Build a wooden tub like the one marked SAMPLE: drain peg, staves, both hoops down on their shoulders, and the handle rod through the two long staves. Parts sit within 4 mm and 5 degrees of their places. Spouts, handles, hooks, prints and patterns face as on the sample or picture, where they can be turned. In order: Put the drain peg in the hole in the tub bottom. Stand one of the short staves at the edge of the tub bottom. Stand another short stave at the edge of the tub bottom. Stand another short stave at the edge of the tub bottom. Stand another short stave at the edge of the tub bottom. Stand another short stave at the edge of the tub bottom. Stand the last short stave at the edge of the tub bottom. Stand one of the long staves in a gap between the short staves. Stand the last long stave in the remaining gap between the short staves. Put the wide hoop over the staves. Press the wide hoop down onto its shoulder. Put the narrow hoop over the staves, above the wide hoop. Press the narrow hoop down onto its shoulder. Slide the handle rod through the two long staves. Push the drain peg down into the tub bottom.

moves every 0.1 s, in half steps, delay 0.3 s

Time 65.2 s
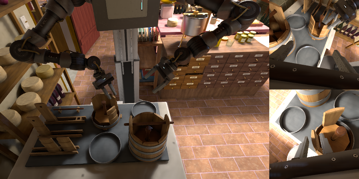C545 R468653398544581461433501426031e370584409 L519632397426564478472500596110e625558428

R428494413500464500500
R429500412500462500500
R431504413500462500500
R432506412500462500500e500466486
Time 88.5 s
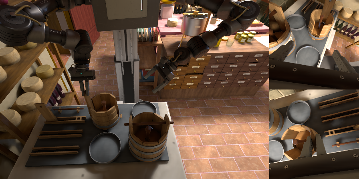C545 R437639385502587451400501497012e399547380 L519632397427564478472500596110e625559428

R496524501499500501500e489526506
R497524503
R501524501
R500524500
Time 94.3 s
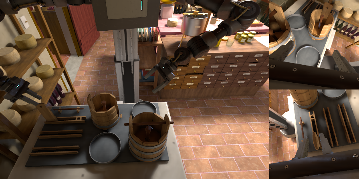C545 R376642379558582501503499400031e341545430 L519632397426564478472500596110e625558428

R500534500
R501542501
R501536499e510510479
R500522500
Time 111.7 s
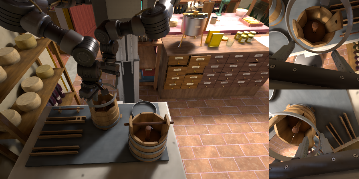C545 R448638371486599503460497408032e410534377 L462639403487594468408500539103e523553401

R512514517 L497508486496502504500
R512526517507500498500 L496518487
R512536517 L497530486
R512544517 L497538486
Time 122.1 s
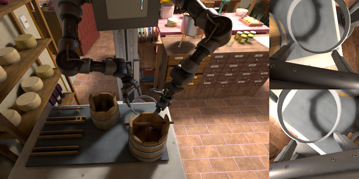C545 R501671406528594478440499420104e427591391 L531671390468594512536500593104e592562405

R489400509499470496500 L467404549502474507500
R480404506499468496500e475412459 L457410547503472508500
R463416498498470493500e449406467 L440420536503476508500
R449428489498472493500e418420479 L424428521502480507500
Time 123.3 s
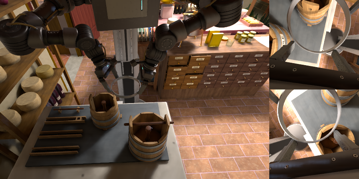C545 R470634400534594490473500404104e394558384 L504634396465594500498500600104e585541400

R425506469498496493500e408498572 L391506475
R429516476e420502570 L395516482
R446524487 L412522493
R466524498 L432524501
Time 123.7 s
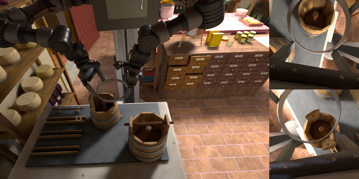C545 R452633393534594491475500403104e371556395 L486633389465594499497500600104e568541396

R492514500499496496500 L459514505
R508504500 L475504503
hold
hold
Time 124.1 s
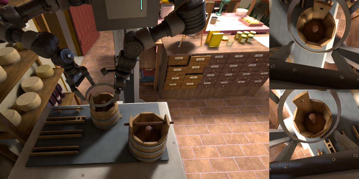C545 R439639391534593491476500403104e357557408 L473639387465594499497500600104e553547395

hold
R516498501 L483496506
R520502503498498493500 L486500506499502504500
R524504504497498492500 L490502507
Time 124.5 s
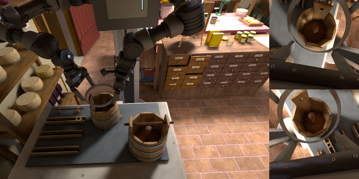C545 R439639390534594491476499403104e357557408 L473639387465594499497500600104e552547395

R523506503 L489504506497502506500
R518506501497496494500 L486506506
R517508500 L483508506
R516508501 L482510505
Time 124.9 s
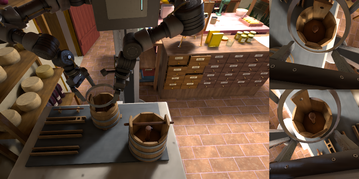C545 R440641391535593490475499403104e357558409 L474640387466594498497501600104e553547395

R516508501 L482510505
R516508501 L483508503500502506500
R517508500 L483508503
R516508501 L482508505
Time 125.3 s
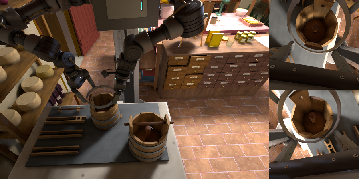C545 R440643391535593489476498403104e357559409 L474642387466594498497501600104e553549395

R516510501 L482508505
R516508501 L482508505
R516508501 L482508505
R516508498 L482508505
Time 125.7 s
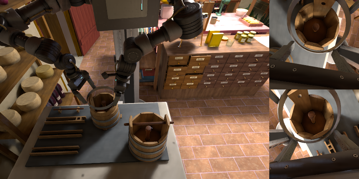C545 R439645391535593489476498403104e358561409 L473645387466594498497501600104e552551395

R516508498 L483508503
R517508500 L482508505
R516508501 L482508505
R516508501 L482508505
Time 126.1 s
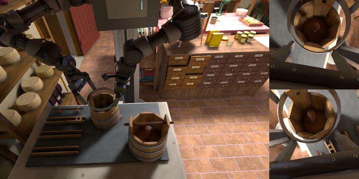C545 R439648391535593490476498403104e358563409 L473648387466594497497501600104e551553396

R516508501 L482508505
R516508501 L482508505
R517508500 L482508505
R517508500 L483508503
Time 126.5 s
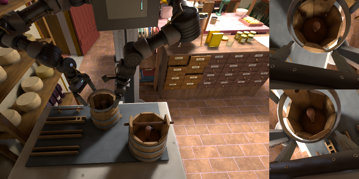C545 R439650391535593490476498403104e358564410 L473650387466594497497501600104e551554396

R517508500 L482508505
R516508501 L482508505
R516508501 L482508505
R516508501 L482508505
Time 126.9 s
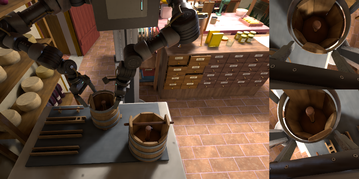C545 R439653391535593489476498403104e358565410 L473652387466594497497501600104e551556396

R517510500 L483508503
R517510500 L485508504
R517510500 L485508504
R501496501500500500500 L501498501500500500500
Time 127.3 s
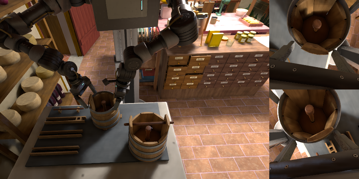C545 R439655391535593489476498403104e358566410 L473655387466594497497501600104e550558397

R503492500
hold
L499498501501500501497
hold
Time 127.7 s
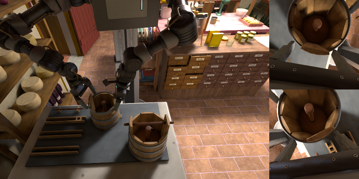C545 R439656391534593489475498403103e358567411 L473655387466594497496502600102e550559397

L497498500
R499498501499500499505 L500498500499502501506
R492496503 L510498501
R483496506 L517496503
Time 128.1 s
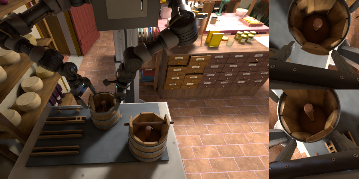C545 R439656391534593490475498403102e358567410 L473655387466594498496501600101e550559397

R479498507 L521498501
R480496506500498500460 L520496500500500500460
R477488506501496501460 L518490501500500500460
R473482502501494501460 L517484500501500499460
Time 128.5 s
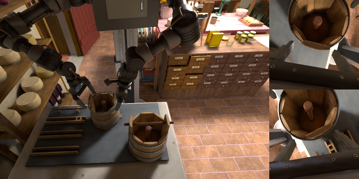C545 R436655391535593489475498403107e357566412 L475655388466594497497502600108e552558397

R475482498503488503460 L517482500
R480486492501482504460 L513484501501500499460
R490490485503478506460 L508488500500500497460
R501494479502478507468 L501494499500500497464
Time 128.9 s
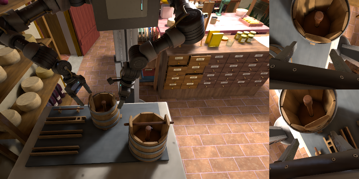C545 R432653392535593491479498402082e353564415 L479653387466594498497501600085e556557396

R511498474502478507500 L493500499501502496500
R518500479501480504500 L487504499
R520502486501486504500 L484504499501502496500
R518504493500490503500 L486506500
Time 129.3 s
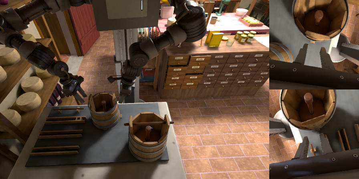C545 R430651389532595497493499400028e355561413 L480651387468595498497501600028e556554396

R514508497 L487508502
R511510500 L493512502
R506512500 L497512500
R503514500 L499514499
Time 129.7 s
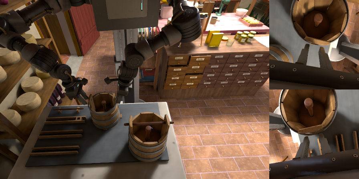C545 R434652386530595501503500400028e360562407 L477652387470595499498500600027e552554396

R500514500 L500514500
R500514500 L500516500
R500514500 L500518500
R500514500 L500516500
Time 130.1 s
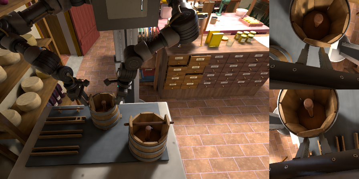C545 R435655386530595501503500400028e362564406 L476654387470595499498501600027e550557396

R500514500 L500516500
R500512500 L500514500
R500508500
hold
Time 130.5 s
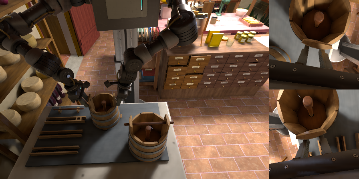C545 R435657386530595501503500400028e362565406 L476657387470595499498500600028e550558397

hold
R487492502501500499500 L501500499
R470482505500500497500 L500494500
R442484511500500489500 L506492500
R421498518501500482500 L509494503
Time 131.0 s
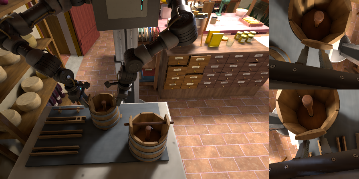C545 R435658386530595500503500400028e362566406 L476658387469595499498500600028e550559397

R407518521500500480500 L511500503
R406530520498500482500 L510504501
R407538518500500486500 L507508498
R408540517501500487500 L503512497
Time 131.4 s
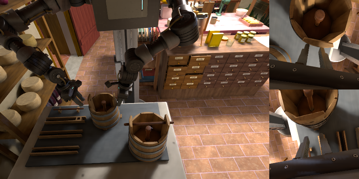C545 R425656388536593501503500400028e353562415 L478657387470595499498500600027e551558397

R408542517500500489500e481492534 L499510499
R407542518500502489500 L496508501
R407542518500500489500 L493502502
R407542521501500490500 L493502502
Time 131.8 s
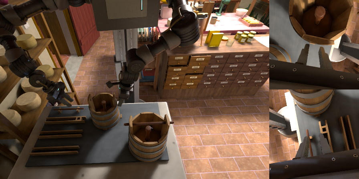C545 R406663392546589501503500400028e344561428 L479658387470595499498501600027e552559397

R413540518500500492500 L494500500
R418538515500500492500
R437530514498500493500
R453520511500500494500
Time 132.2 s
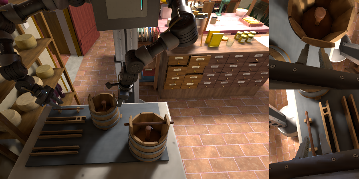C545 R384673396554584502503500400028e342562433 L477659387470595499498501600027e550560397

R476510505
R493504502
hold
hold
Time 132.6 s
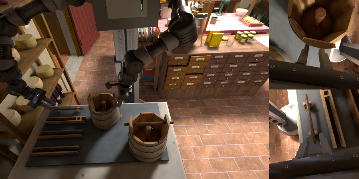C545 R372678399558581502503500400028e343566433 L477659387470595499498500600028e550560397

hold
R500516500
R500532500
R501542501500502500500
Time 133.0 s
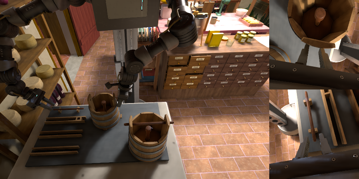C545 R372678399558581502503500400028e343566433 L477659387470595499498500600027e550560397

R499538501
R499524501
hold
R500500500
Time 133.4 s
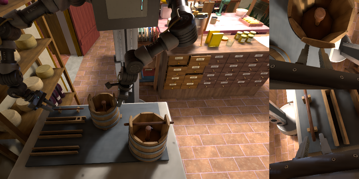C545 R372683399558581501503500400028e345570432 L477659387470595499498500600027e550560397

R500498500501500501472
hold
R500500500
hold
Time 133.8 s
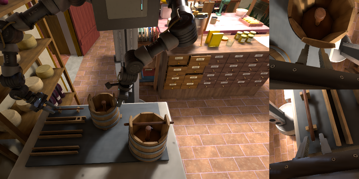C545 R372686399558581501502500400028e347573431 L477659387470595499498501600027e550560397

hold
hold
R501478499
R503454497
R513428487
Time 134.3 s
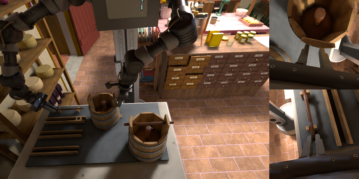C545 R372686399558582502502500400009e347572431 L477659387470595499498501600028e550560397

R528414477
R541408467 L500498500500500500500
R546408461 L500500500
R547412457
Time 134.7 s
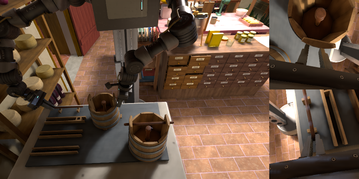C545 R374676397557582501502500400009e342563433 L477659387470595499498500600028e550560397

R543418458
R533436468
R525454477
R513476487
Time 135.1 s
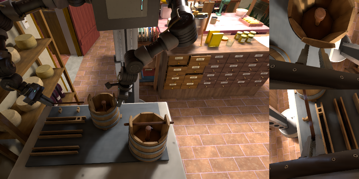C545 R383658389557582501502500400009e340555434 L477659387470595499498500600027e550560397

R504492496
hold
hold
hold
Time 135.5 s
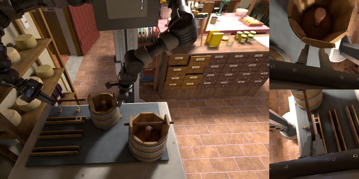C545 R387650385557582502502500400009e340553434 L477659387470595499498500600027e550560397

R510500501
R518500501500502500500
R525500502
R525498502
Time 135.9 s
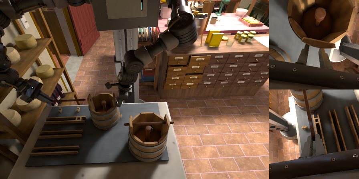C545 R387650385558582502502500400009e340553434 L477659387470595499498500600027e550560397

R527498501
R524500501
R516500501
R506500500
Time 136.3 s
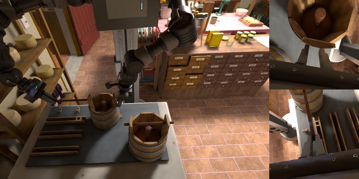C545 R392650385557582501501500400009e340553434 L477659387470595499498500600027e550560397

hold
hold
hold
R518500501
R538500504
